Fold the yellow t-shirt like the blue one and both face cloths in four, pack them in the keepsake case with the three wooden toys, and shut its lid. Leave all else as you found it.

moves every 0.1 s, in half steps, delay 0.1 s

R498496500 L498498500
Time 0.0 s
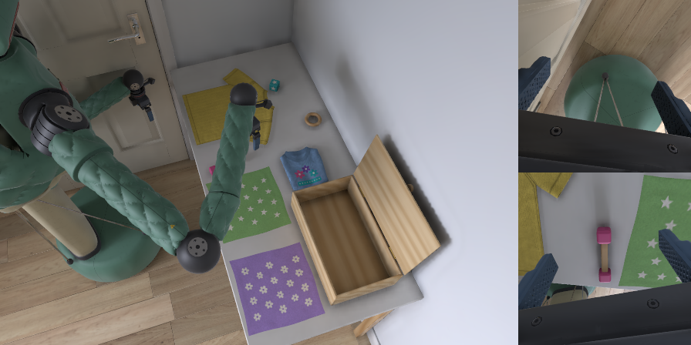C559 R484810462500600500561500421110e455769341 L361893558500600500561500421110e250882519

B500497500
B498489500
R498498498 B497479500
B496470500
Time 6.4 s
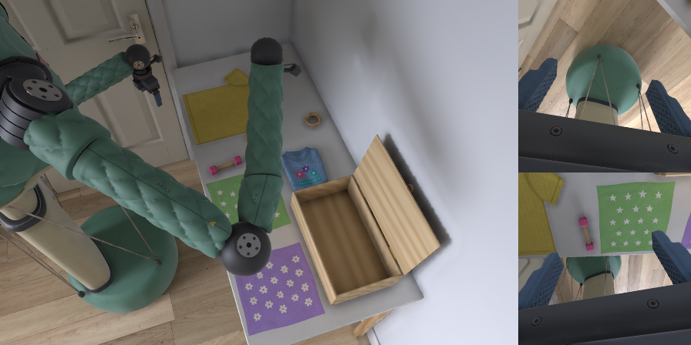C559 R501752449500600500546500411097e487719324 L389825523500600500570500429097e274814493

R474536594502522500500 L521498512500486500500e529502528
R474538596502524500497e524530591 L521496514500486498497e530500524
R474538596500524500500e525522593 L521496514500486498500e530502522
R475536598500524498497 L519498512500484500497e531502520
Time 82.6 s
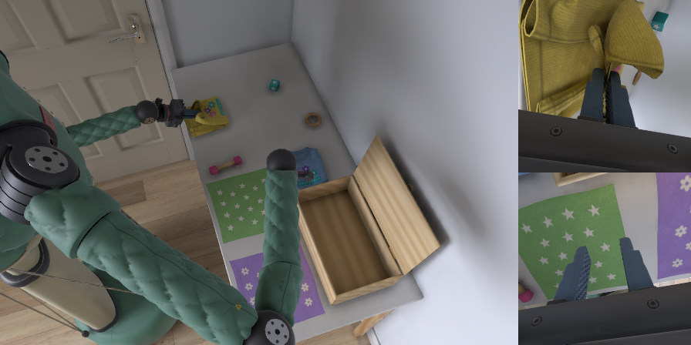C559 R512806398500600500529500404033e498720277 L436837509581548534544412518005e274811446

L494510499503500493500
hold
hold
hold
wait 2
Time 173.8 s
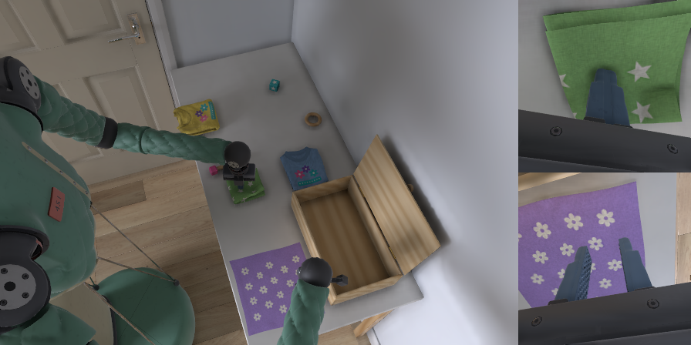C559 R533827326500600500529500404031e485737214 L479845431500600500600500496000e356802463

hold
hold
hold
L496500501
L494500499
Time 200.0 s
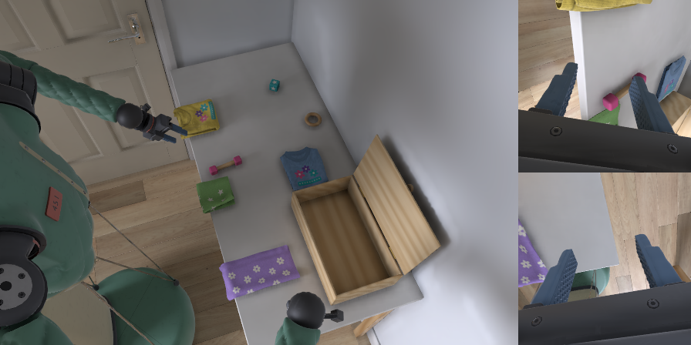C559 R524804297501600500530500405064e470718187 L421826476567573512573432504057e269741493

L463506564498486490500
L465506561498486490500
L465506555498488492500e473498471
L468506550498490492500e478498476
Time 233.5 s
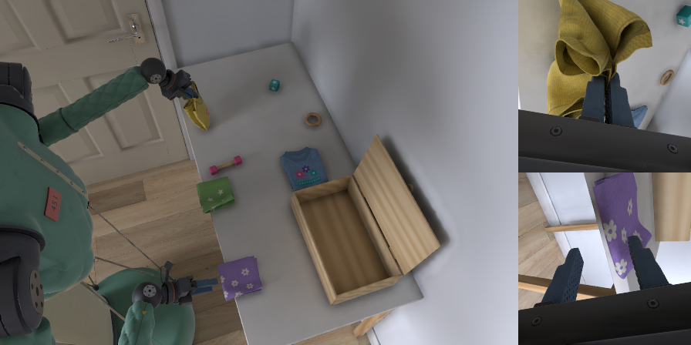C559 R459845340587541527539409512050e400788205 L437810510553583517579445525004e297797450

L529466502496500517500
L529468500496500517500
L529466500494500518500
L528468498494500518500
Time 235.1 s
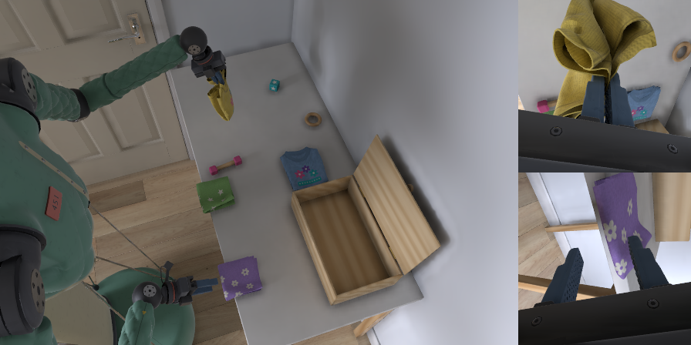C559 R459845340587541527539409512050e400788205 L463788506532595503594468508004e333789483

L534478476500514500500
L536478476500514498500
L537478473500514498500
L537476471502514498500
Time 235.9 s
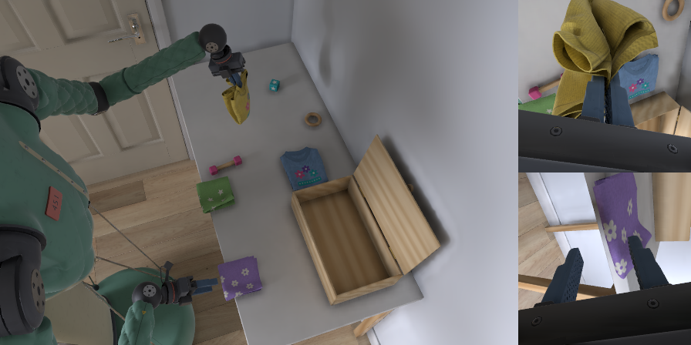C559 R459845340587541527539409512050e400788204 L479781497533594496594467488004e351786488

L541480464500514498500
L542480460500514498500
L544480459500514500500
L546482457500514500500e554482511
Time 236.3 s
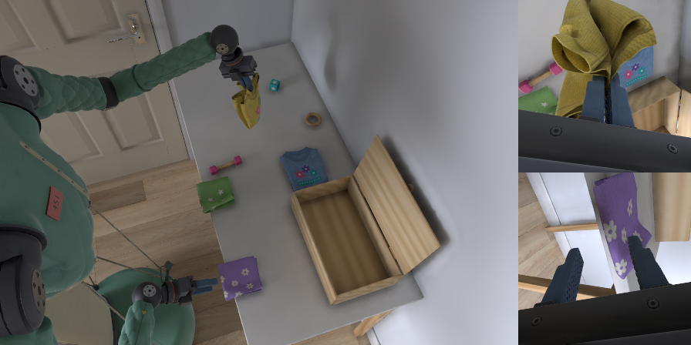C559 R459845340587541527539409512050e400788204 L489777488533594492591466478004e360784491

L547482455500516498500e547466526
L545482455500514498500e549474518
L545484455500514498500
L536486461500512498500
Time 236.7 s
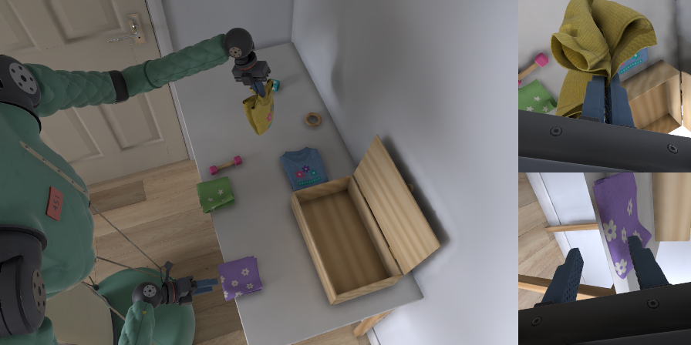C559 R459845340587541527539409512050e400788205 L500774479532594489588466468004e370779494

L518490480
hold
hold
L498496498
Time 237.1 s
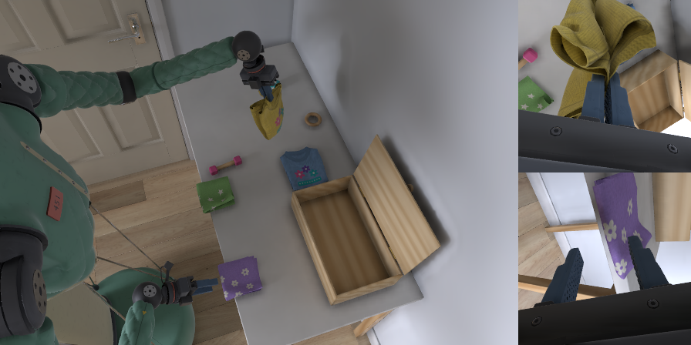C559 R459845340587541527539409512050e400788204 L505773474532594487586465463004e376778493

hold
hold
hold
hold
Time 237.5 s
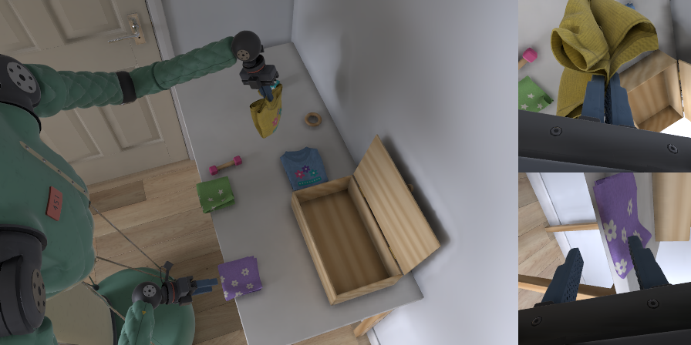C559 R459845340587541527539409512050e400788204 L505773474532594487586465464004e376779493

hold
hold
hold
hold
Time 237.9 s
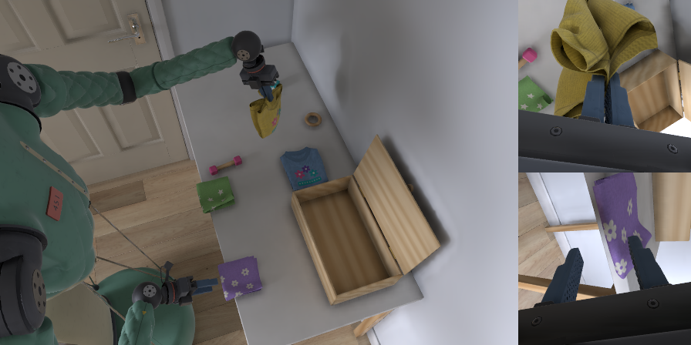C559 R459845340587541527539409512050e400788204 L505773474532594487586465464004e376779493

hold
hold
hold
hold
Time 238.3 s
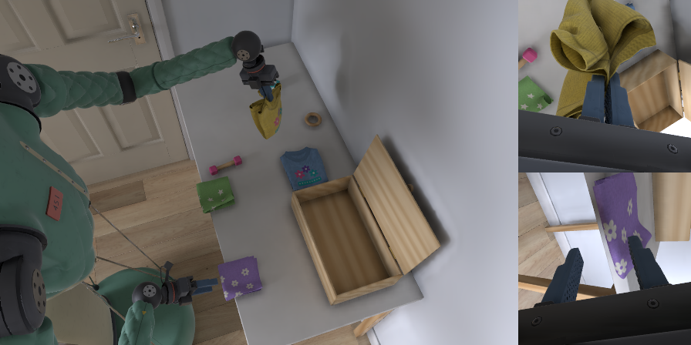C559 R459845340587541527539409512050e400788204 L505773474532594487586465464004e376779493

hold
hold
hold
hold
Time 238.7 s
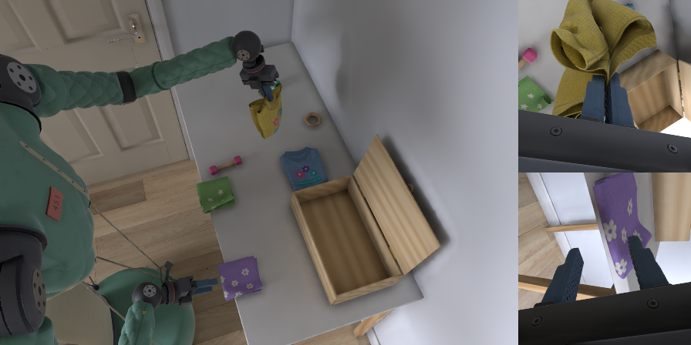C559 R459845340587541527539409512050e400788204 L505773474532594487586465464004e376779493

hold
hold
hold
hold
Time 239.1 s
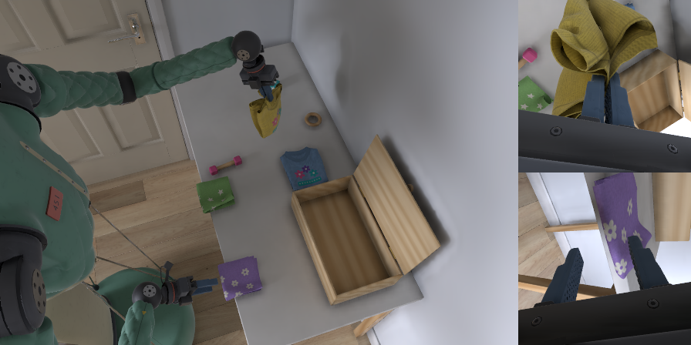C559 R459845340587541527539409512050e400788204 L505773474532594487586465464004e376779493

hold
hold
hold
hold
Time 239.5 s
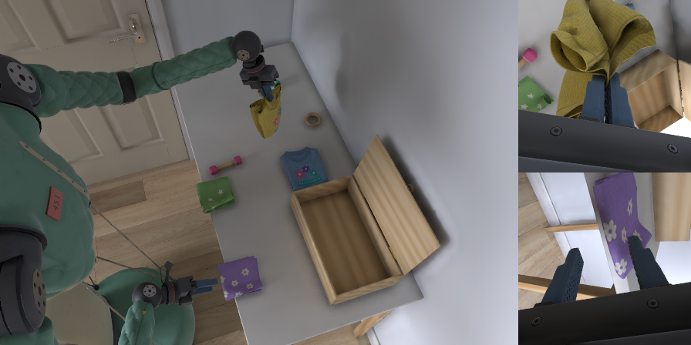C559 R459845340587541527539409512050e400788204 L505773474532594487586465464004e376779493

hold
hold
hold
hold
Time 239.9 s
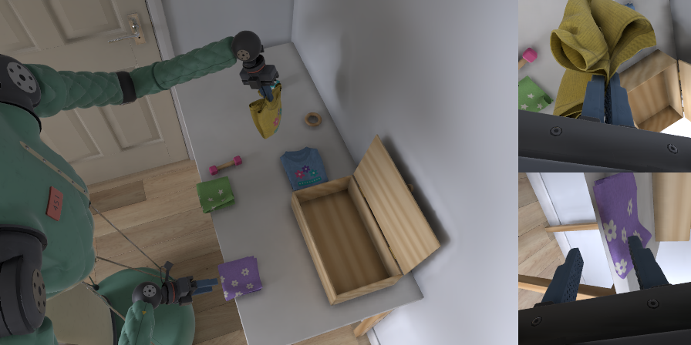C559 R459845340587541527539409512050e400788204 L505773474532594487586465464004e376779493

hold
hold
hold
hold
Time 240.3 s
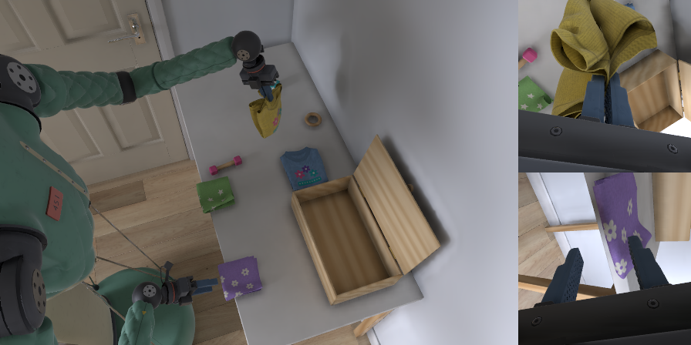C559 R459845340587541527539409512050e400788204 L505773474532594487586465464004e376779493

hold
hold
hold
hold
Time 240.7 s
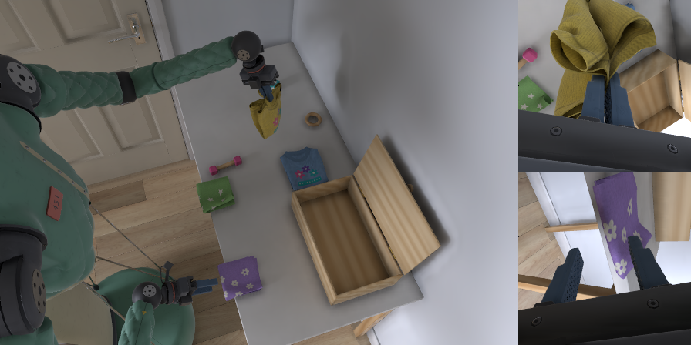C559 R459845340587541527539409512050e400788204 L505773474532594487586465464004e376779493

hold
hold
hold
hold
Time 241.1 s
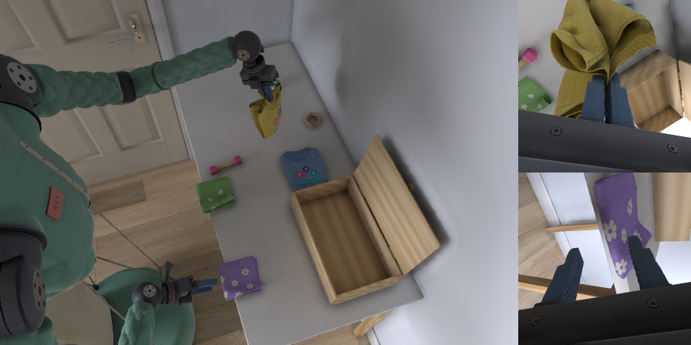C559 R459845340587541527539409512050e400788204 L505773474532594487586465464004e376779493

L516492482500506502500
L533488466500512502500
L541486456502516500500
L541488456502516500500
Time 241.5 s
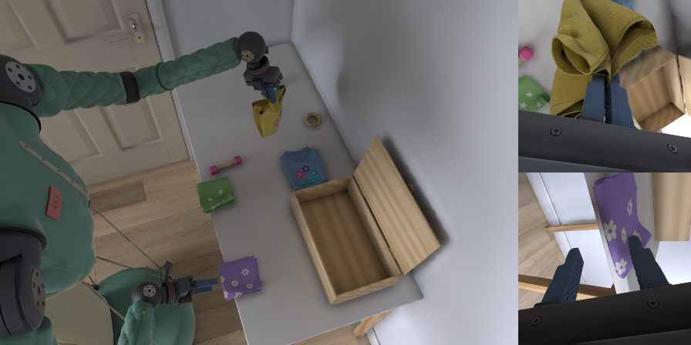C559 R459845340587541527539409512050e400788204 L509772471531594485585466460004e381778492

L539488456500516500500
L537488455500516500500
L535488455502516500500
L537490455500514500500
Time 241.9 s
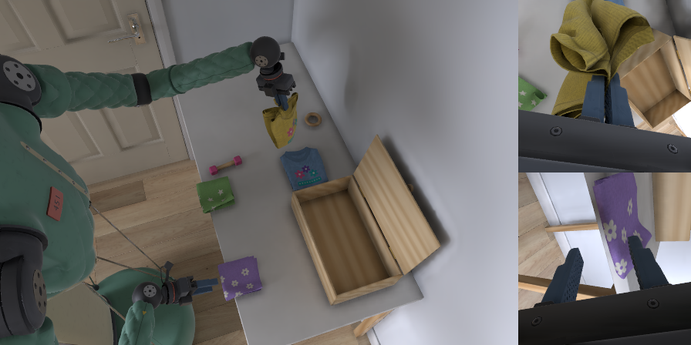C559 R459845340587541527539409512050e400788204 L518770462529594482580466449004e392777489

L537492453500514500500
L537492453500516500500
L536494451500516500500
L534492451502514500500
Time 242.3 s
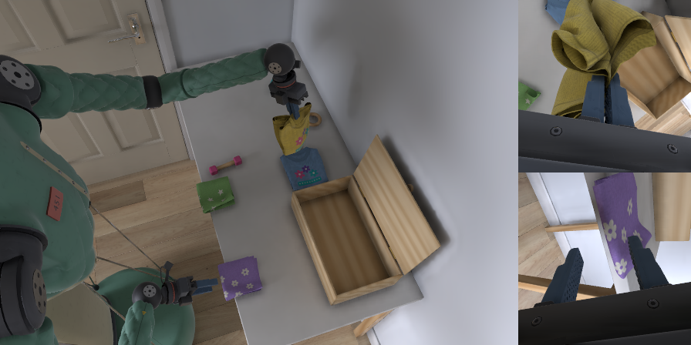C559 R459845340587541527539409512050e400788204 L527769452526594479573467441004e403775485

L534494449502516500500
L534494449500516500500
L531496448500514500500
L533496446500516500500
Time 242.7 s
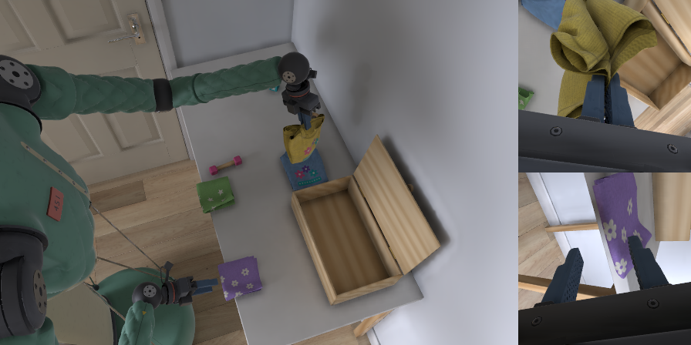C559 R459845340587541527539409512050e400788204 L535768441523595477566468432004e413773480

L533498446500516500500
L531496446500514500500
L529498444500516498500
L529498444500516498500
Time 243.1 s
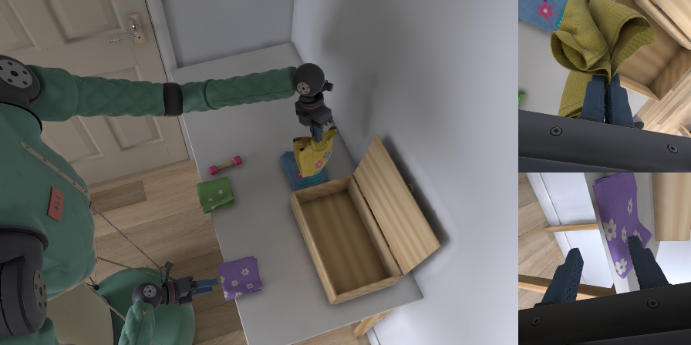C559 R459845339587541527539409512050e400788204 L542768429520595475558468425004e422771473

L528500442500516500500
L530500442502514500500
L528502441502514500500
L527502439500516500500
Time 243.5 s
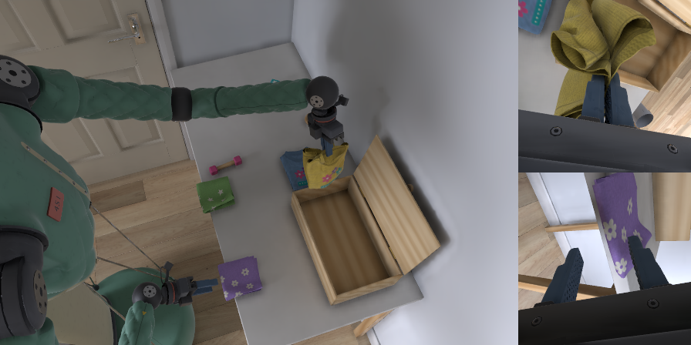C559 R459845339587541527539409512050e400788204 L549769416517595473549468419004e431769466

L526502441500516500500
L525504439500516500500
L525506439500514500500
L526502435500514500500
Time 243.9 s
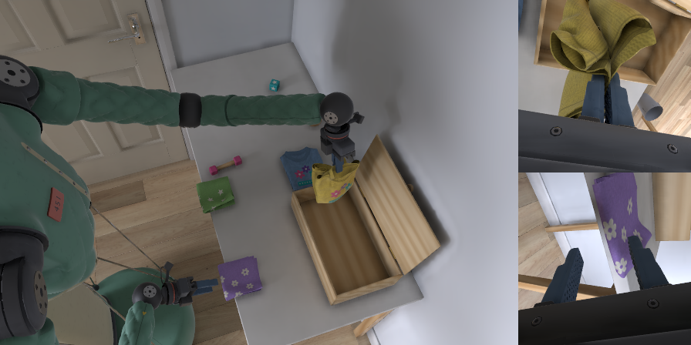C559 R459845339587541527539409512050e400788204 L556771403513595472539469413004e439767458

L524504433500516500500
L522506436500514500500
L521506436502510500500
L517506439
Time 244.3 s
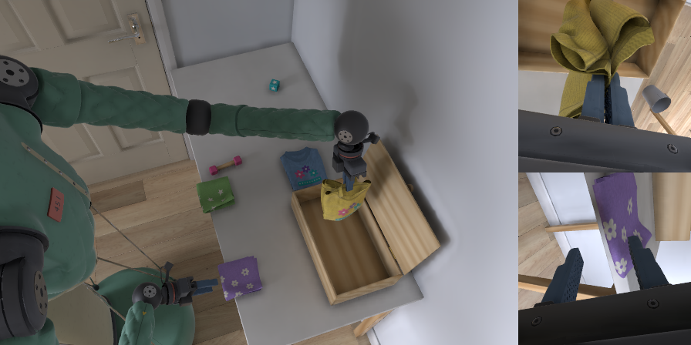C559 R459845339587541527539409512050e400788204 L562772388509595471530469409004e447764449

L516506441502500500500
L516508441
L515508447504500499500
L511512450e526484461
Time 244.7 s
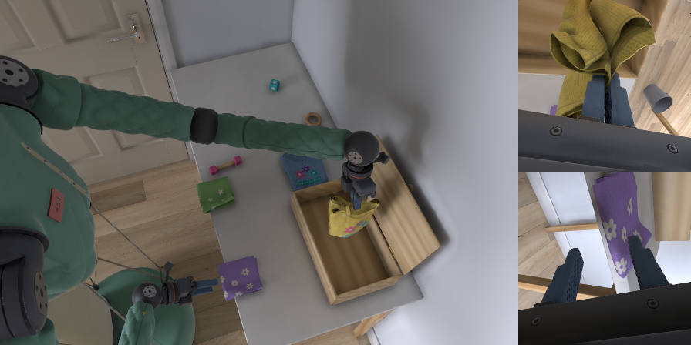C559 R459845339587541527539409512050e400788205 L566775375509596472528471409004e452762439

L510514453502500500500e525484464
L511514459502500502500
L510514461
L508516461502500500500
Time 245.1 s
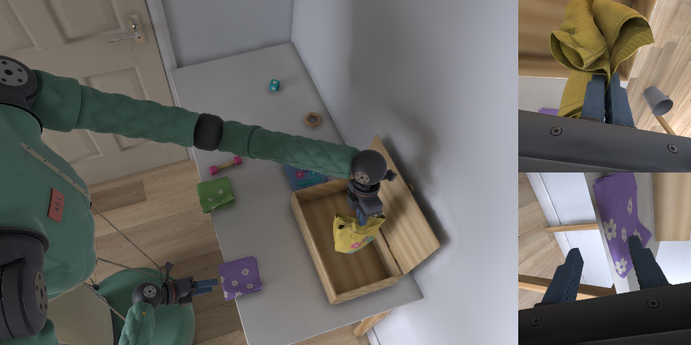C559 R459845339587541527539409512050e400788205 L569778364508596475528474408004e456760432

L507520468504500499500
L508520470504500499500
L506522474
L505524476502500502500
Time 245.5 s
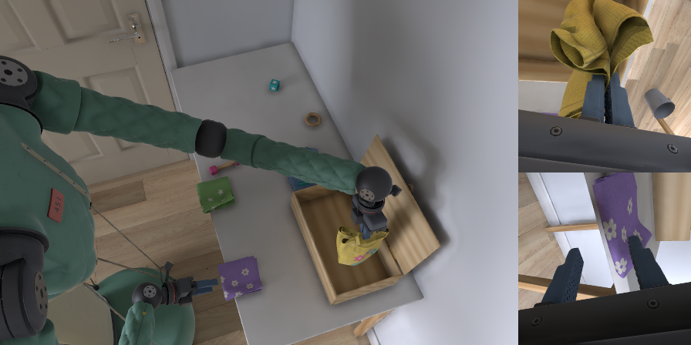C559 R459845339587541527539409512050e400788205 L572783356508597477528476407004e458759426

L504524481502500502500
L502524483502500500500
L501528487504500499500
L500526490
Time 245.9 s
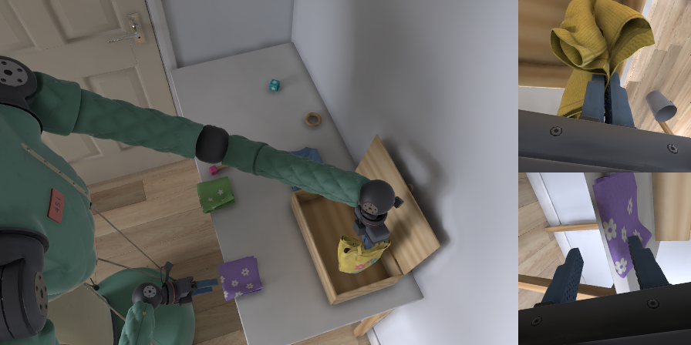C559 R459845339587541527539409512050e400788205 L573790351507597479529478407004e459759421

L499516496
L498504500500500500500
hold
hold
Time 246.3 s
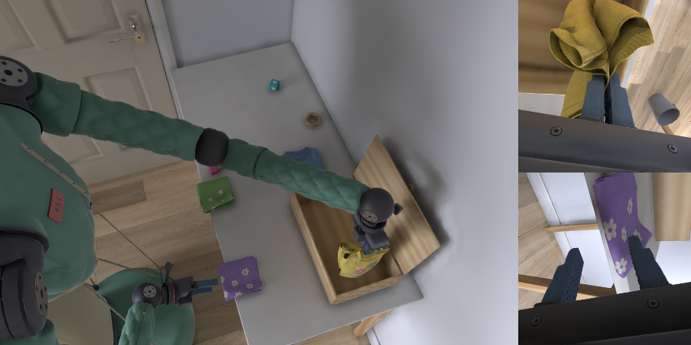C559 R459845339587541527539409512050e400788205 L574794350507598480529479406004e459760419

hold
L496496501
L494494501
L495494503
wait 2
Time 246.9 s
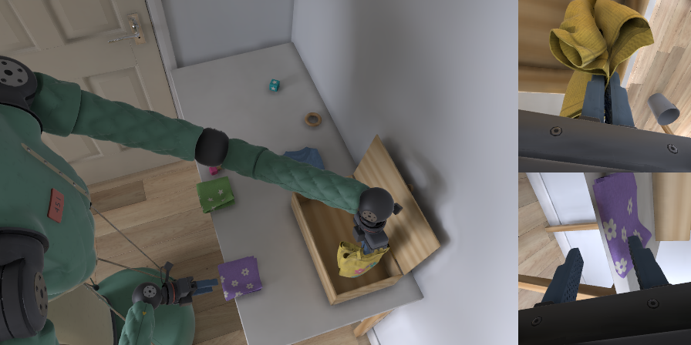C559 R459845339587541527539409512050e400788205 L574794350507598480529479406004e459760419

hold
hold
hold
hold
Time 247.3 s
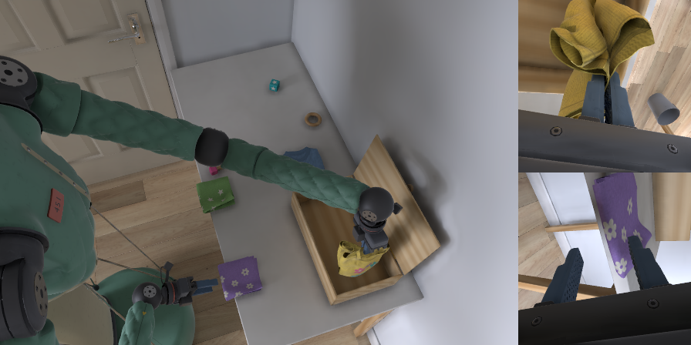C559 R459845339587541527539409512050e400788205 L574794350507598480529479406004e459760419

hold
hold
hold
hold
hold
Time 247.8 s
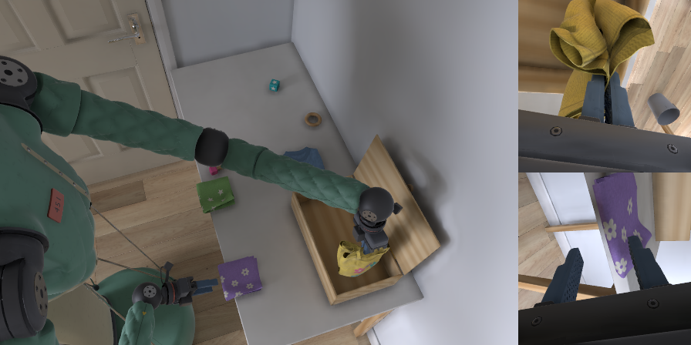C559 R459845339587541527539409512050e400788205 L574794350507598480529479406004e459760419

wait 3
L500502492
L502510481498500500500
L503514479
L502518483498500498500
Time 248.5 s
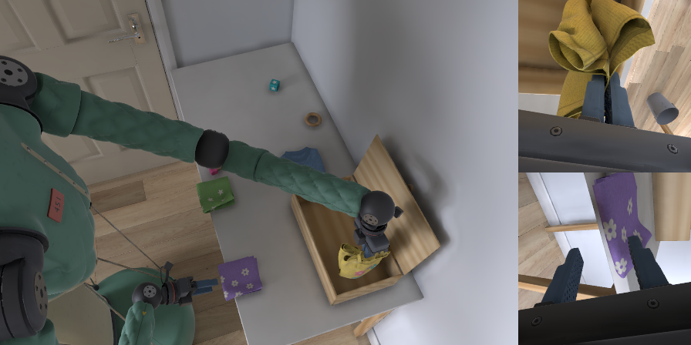C559 R459845339587541527539409512050e400788205 L574796347506598479529478407004e459760417

L500518484
L501522487498500498500
L500522490496500499500
L498526492
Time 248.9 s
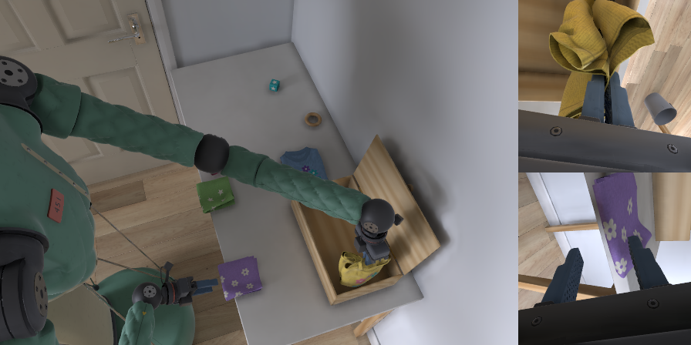C559 R459845339587541527539409512050e400788205 L575801344507597478529477407004e459760414

L499528494498500498500
L498528498498500498500
L494520512493500497500
L491512525491500496500
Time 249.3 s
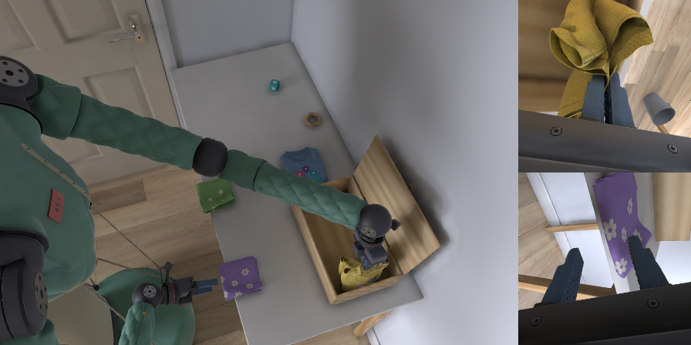C559 R459845339587541527539409512050e400788205 L575807343508597475528474408004e458763412

L488508529491500496500
L488504529491500496500e489510523
L490502529489500496500
L490506529489500498500
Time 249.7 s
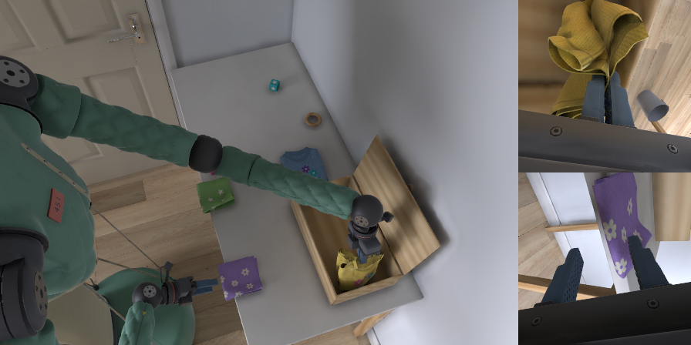C559 R459845339587541527539409512050e400788205 L574810349511594469528467410004e453767418

L487508525489500498500
L490508529491500496500
L490510529491500496500
L490510527489500496500
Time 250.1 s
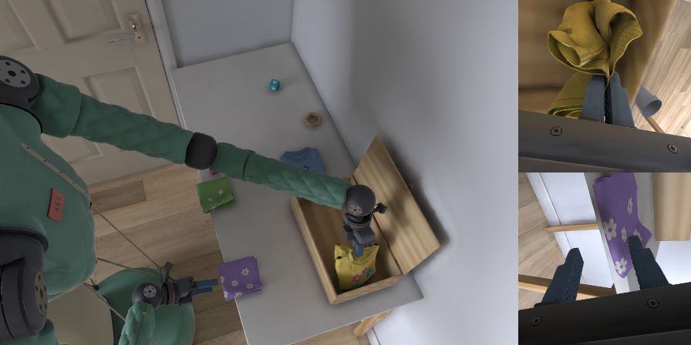C559 R459845339587541527539409512050e400788205 L572812355512592462527460413004e449771423

L490512527489500496500
L489514525491500498500
L491514523491500498500
L491516523489500496500
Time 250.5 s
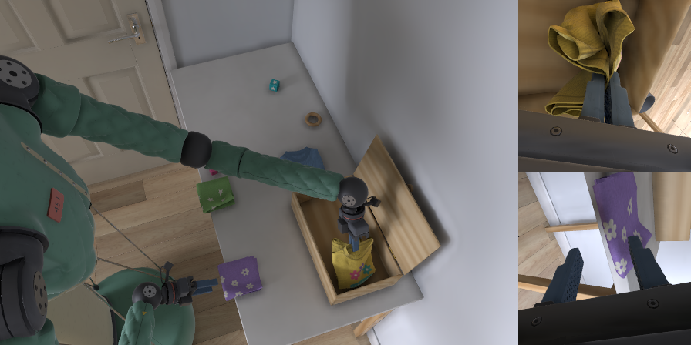C559 R459845339587541527539409512050e400788205 L570816360514588455526453416004e444776427

L490516521489500496500
L491518523491500496500
L492518520491502496500
L492520518489500496500
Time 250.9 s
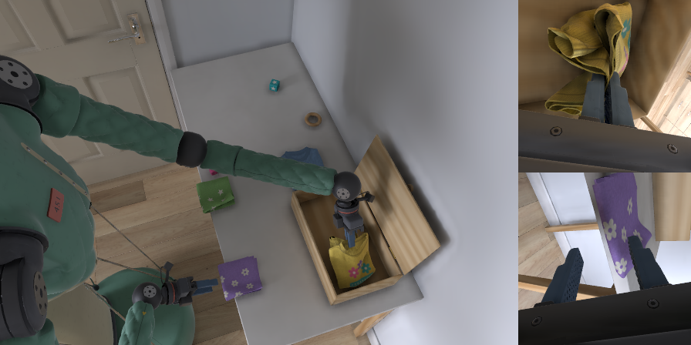C559 R459845339587541527539409512050e400788205 L569820365516584449525446419004e439779430

L492520518489500496500
L492522518491500496500
L494522518491500496500
L493524516489500498500
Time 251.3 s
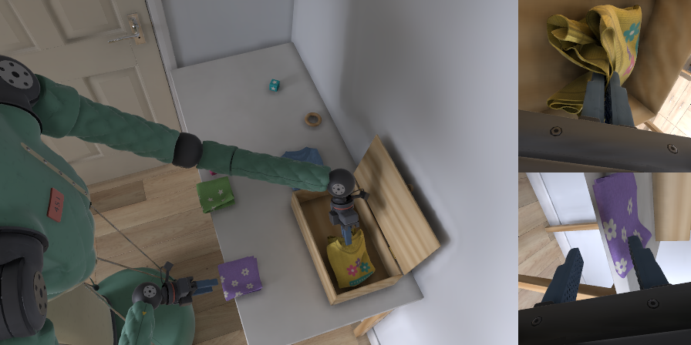C559 R459845339587541527539409512050e400788205 L568825368518580443523440424004e435782431

L495524513489500498500
L494522510491500496500
L494524510491500496500
L494524510489500496500
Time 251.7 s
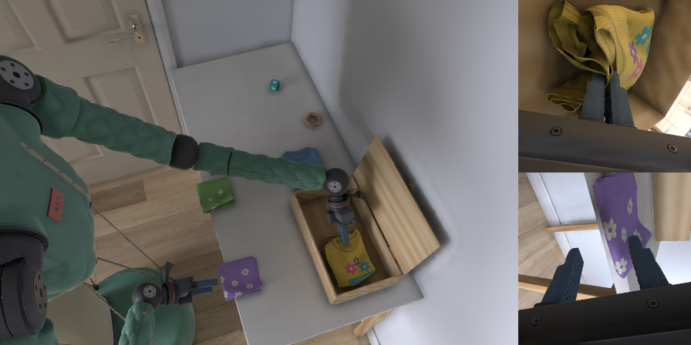C559 R459845339587541527539409512050e400788205 L567831371520575437522434428004e432785431

L494526510489500496500
L495524507491500498500
L499512504
L498502502498500498500
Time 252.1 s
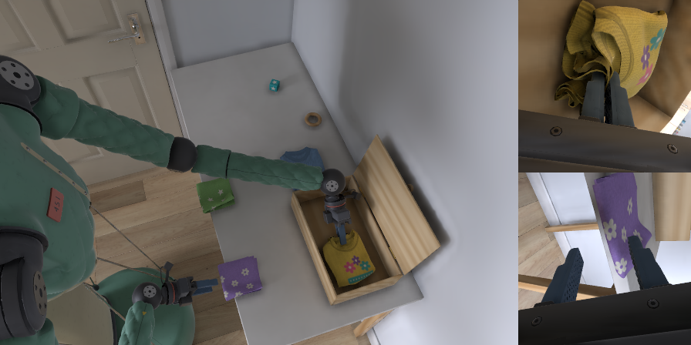C559 R459845339587541527539409512050e400788205 L566837372521570432521429433004e430787430

hold
L496496501
hold
hold
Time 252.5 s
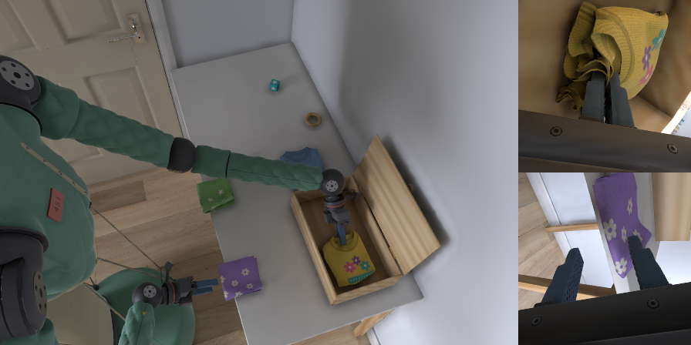C559 R459845339587541527539409512050e400788205 L566837372521569431520428433004e430787429

hold
L497492507502500502500
L499488513504500501500
L499488515504500501500
L497492513504500501500
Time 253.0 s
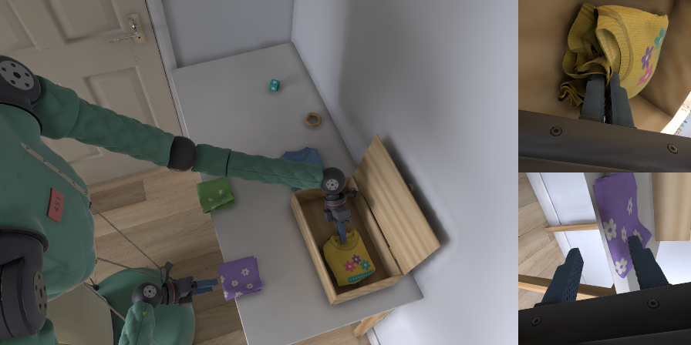C559 R459845339587541527539409512050e400788205 L566836374521571433521430432004e430787430

L497494513504500501500
L494498512504500501500
L494500512
L495502513504500501500
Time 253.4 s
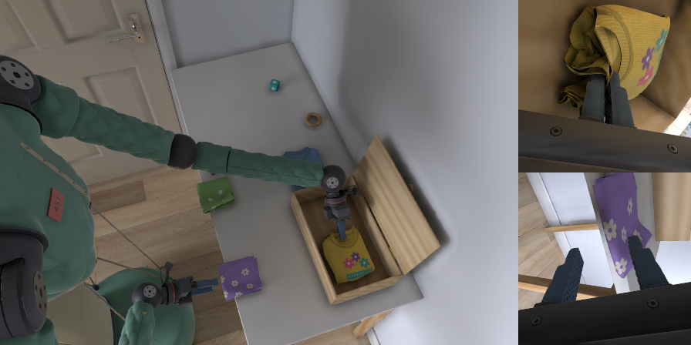C559 R459845339587541527539409512050e400788205 L566836376520573435521432430004e430786432

L495502513504500501500
L494504512504500501500
L492506512504500501500
L492506512504500501500
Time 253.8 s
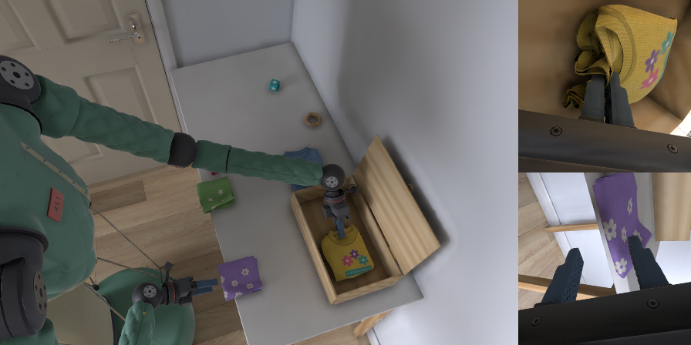C559 R459845339587541527539409512050e400788205 L565838379519576438522435428004e430786433

L492506512504500501500
L492506512504500501500
L492504512504500501500
L494504510504500501500
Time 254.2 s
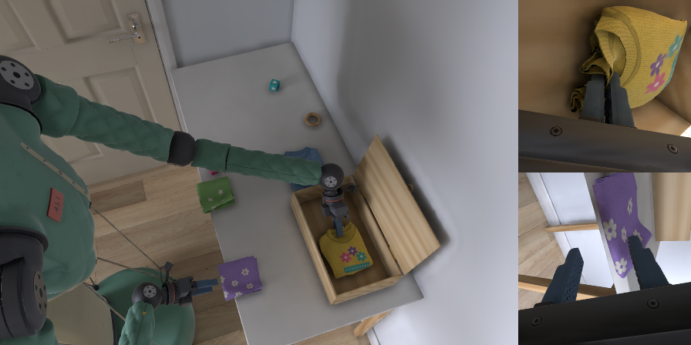C559 R459845339587541527539409512050e400788205 L564840381519578440523437425004e429786435

hold
L497498503
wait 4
L498494502500500500505
L498494502502500500512
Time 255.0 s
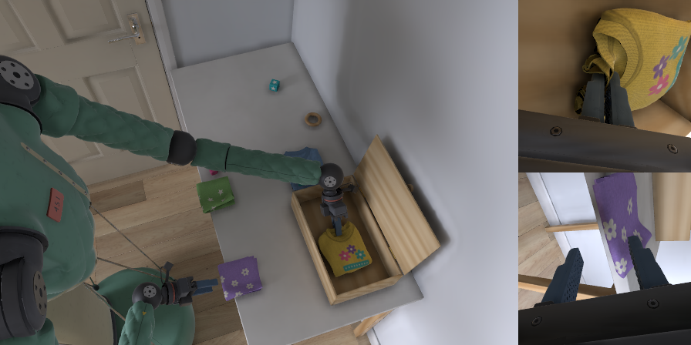C559 R459845339587541527539409512050e400788205 L564840382518579441523439424004e429786435

hold
L497494503502500502500
L495494507507500503500
L494494510511500502500
